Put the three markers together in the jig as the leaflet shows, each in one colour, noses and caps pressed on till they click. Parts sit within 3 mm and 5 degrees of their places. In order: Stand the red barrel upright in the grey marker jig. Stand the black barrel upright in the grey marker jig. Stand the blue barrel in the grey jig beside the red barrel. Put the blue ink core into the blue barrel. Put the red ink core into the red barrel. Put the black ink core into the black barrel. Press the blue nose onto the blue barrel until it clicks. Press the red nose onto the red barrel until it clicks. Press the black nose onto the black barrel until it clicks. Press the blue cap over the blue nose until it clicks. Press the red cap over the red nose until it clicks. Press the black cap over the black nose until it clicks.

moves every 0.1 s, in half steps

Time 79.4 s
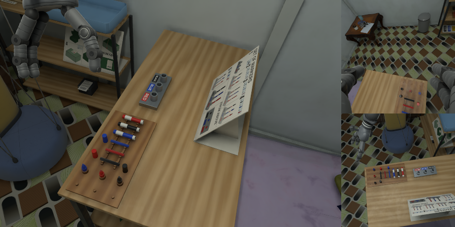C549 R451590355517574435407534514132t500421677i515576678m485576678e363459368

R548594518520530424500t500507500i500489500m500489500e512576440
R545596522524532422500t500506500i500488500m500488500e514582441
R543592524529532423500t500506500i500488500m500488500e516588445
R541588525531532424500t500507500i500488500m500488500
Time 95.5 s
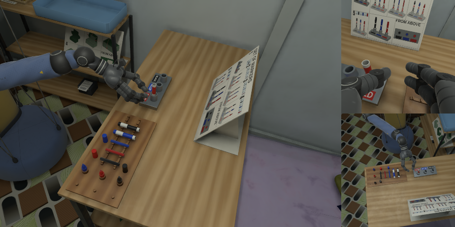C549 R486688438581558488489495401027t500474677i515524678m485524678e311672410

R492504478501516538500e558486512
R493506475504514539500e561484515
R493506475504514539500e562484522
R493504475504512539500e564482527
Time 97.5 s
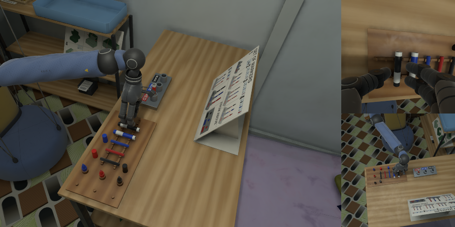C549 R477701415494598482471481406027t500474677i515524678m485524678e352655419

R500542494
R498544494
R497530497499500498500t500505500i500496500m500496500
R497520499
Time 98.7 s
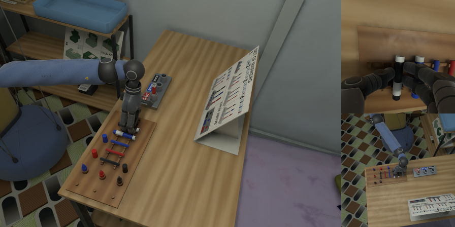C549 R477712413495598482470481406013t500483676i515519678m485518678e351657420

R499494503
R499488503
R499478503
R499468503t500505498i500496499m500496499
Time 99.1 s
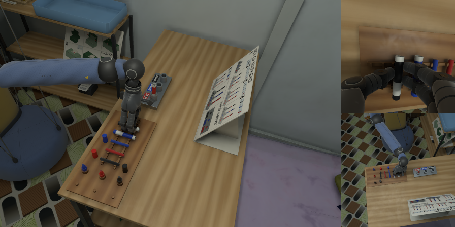C549 R477710413495598482470481406013t500482677i515518678m485518678e351656420

R502458512500500496500
R505454524500498489500t500507497i500495498m500494498
R508456540502496478500
R513460551503496469500t500508497i500494498m500493498
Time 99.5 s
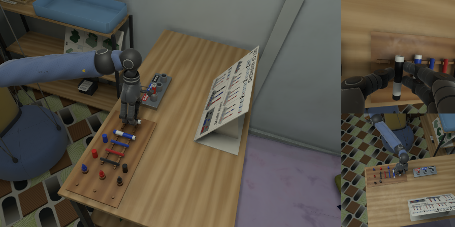C549 R479701418504598483470485406012t500483676i515518677m485518678e348658420

R515464556505496462500
R517466556504496460500t500509496i500493498m500492497
R517470556505496462500
R517472558502496461500
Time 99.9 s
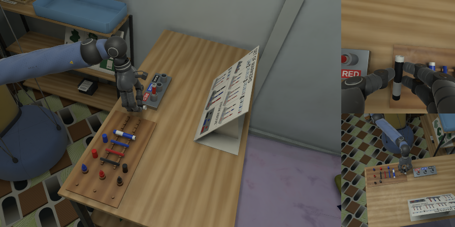C549 R483694430531594487470496405012t500483676i515518677m485517678e338665425

R516472560500496461500
R517472562500496460500
R521470567498494460500e461516498
R523466573495494459500
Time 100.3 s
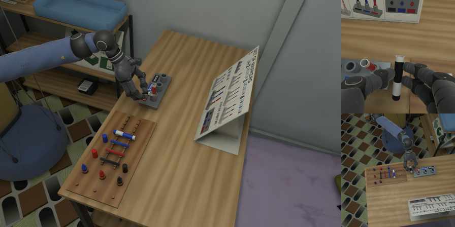C549 R488688443556582488474504404012t500483676i515518677m485517678e329669426

R525464578492494460500
R525466583488494462500
R527466582486496463500
R525468578486498463500e538480475
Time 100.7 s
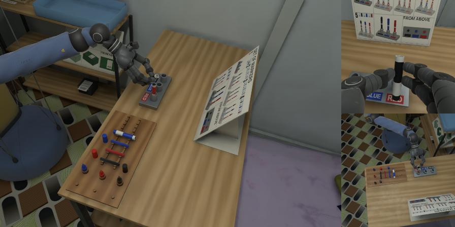C549 R494681459577562484478503402012t500483676i515518677m485517678e331667418

R524470574486502463500e538482494
R522472569488504462500e536486516
R521474567488504464500e531492537
R520478565488506464500e530494551
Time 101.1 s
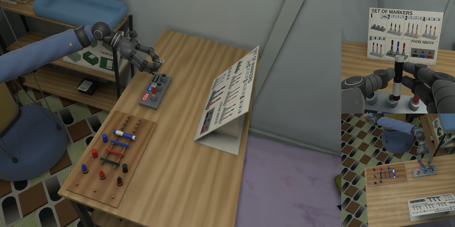C549 R500674473590538478476500403012t500483676i515518677m485517678e338664420

R521486567490506461500e530494563
R521498567490508461500e530492574
R521526562488508464500e528492586
R519552555489506466500e526490591
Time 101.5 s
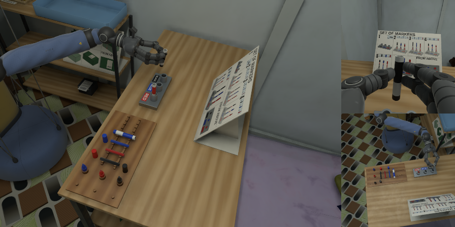C549 R505674487595510471471500404012t500483676i515518677m485517678e344662436

R509566535494504479500e514492572
R501562515497500493500
R499546503
R498530501
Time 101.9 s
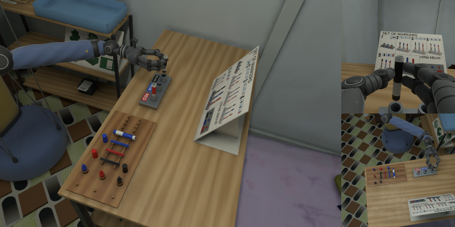C549 R506687491595499470470499405012t500483676i515518677m485517678e346662446

R499512503
hold
hold
hold
hold
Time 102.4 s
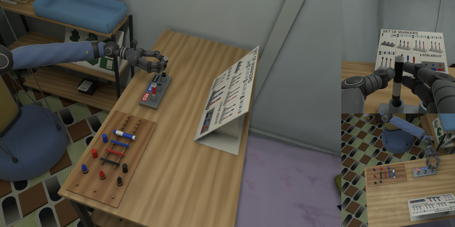C549 R507688491595500470470499405012t500483676i515518677m485517678e346662447

hold
R497498499
hold
hold
hold
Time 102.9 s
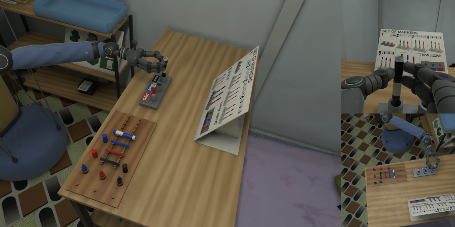C549 R506689491595500470470499405012t500483676i515518677m485517678e345662447

R497502503496500495500
R495508504493500494500
R495512504496500495500
R497514503
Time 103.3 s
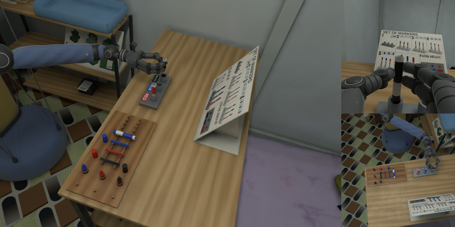C549 R506691491595496470470498405012t500483676i515518677m485517678e345662449

R499516503
R498522501
R499526503e508494516
R499528503e511492517
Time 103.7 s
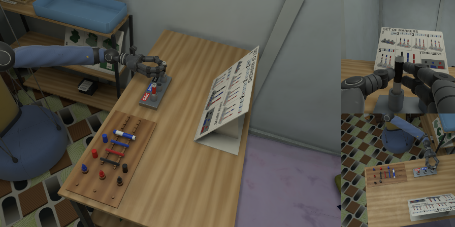C549 R506696491595496470470498405012t500483676i515518677m485517678e346661451

R500522500
R498518501
hold
hold
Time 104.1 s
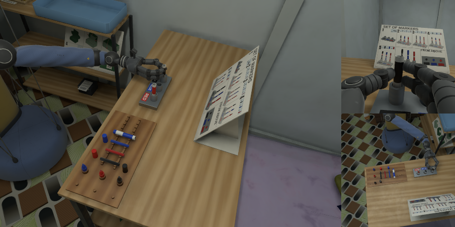C549 R506700491595496470470498405012t500483676i515518677m485517678e346661454

hold
R498500501t500504499i500496499m500496499
Rt500501500i500499500m500499500
Rt500499500i500502500m500502500
R499498503t500497500i500503500m500503500
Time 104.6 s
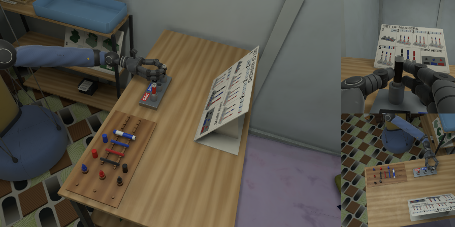C549 R506700491595496470470498405014t500482677i515518678m485518678e346661454

Rt500496500i500504500m500504500
Rt500494500i500505500m500505500
Ri500503500
Ri500502500
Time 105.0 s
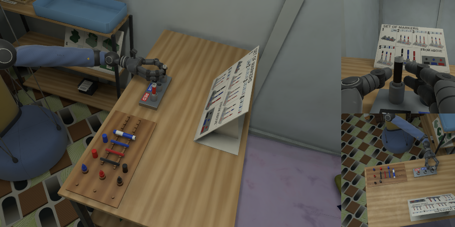C549 R506700491595496470470498405024t500476676i515523678m485523678e346661454

hold
Rt500499500
hold
hold
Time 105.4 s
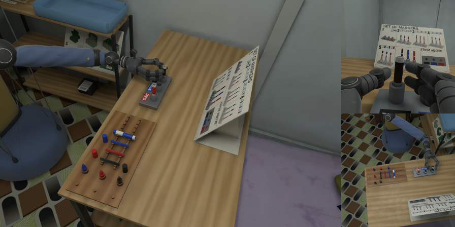C549 R506700491595496470470498405026t500475676i515524678m485524678e346661454

hold
hold
hold
hold
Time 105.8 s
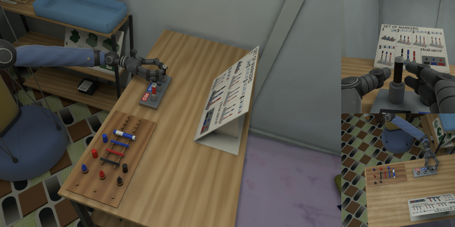C549 R506700491595496470470498405027t500474676i515524678m485524678e346661454

hold
hold
hold
hold
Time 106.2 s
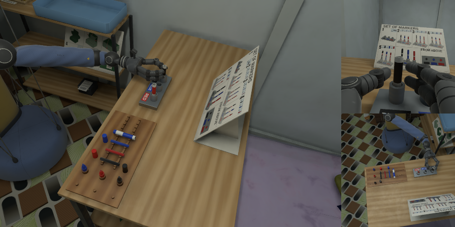C549 R506700491595496470470498405027t500474676i515524678m485524678e346661454

hold
R498482501
R498466501
R497444499
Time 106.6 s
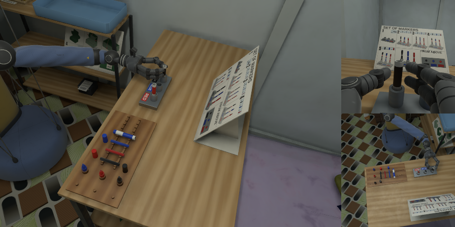C549 R506697491595496470470498405027t500474676i515524678m485524678e346661452

R495428491501502502500e503502452
R488418468504502511500e501502418
R479420444511504524500e488506400
R471446428514504531500e473510405
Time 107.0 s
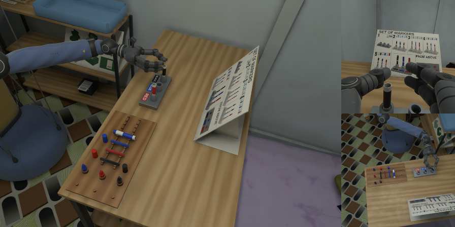C549 R504682485595506469469499405027t500474676i515524678m485524678e344662436

R469472422515502533500e467510418
R469492424515500533500e467506429
R473500429513500536500e472504436
R477506432512498536500e476502441
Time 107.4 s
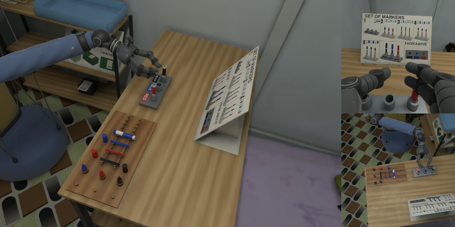C549 R497680468589534471468501405027t500474676i515524678m485524678e337664420

R477506434512496536500e476502447
R475506434510496537500e476502458
R475506434508494540500e475504473
R476506436506494538500
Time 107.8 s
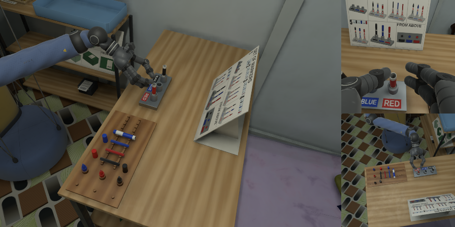C549 R492683454577559477471500404027t500474676i515524678m485524678e332665411

R479504438504494539500
R477506440504496539500
R477508440504498539500
R479508439502500540500
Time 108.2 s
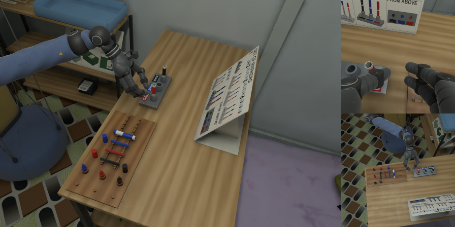C549 R487685440558579481475495403027t500474676i515524678m485524678e330666415

R479508439500502540500
R480508437500504540500
R481508439500506539500
R479510439500508539500
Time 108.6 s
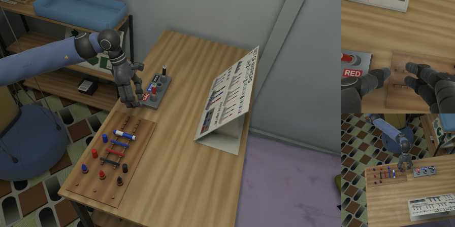C549 R482688427533592481476489404027t500474676i515524678m485524678e338663416

R480512435500510539500e551470489
R478518431501512538500
R476524432503512537500
R480530441503510531500
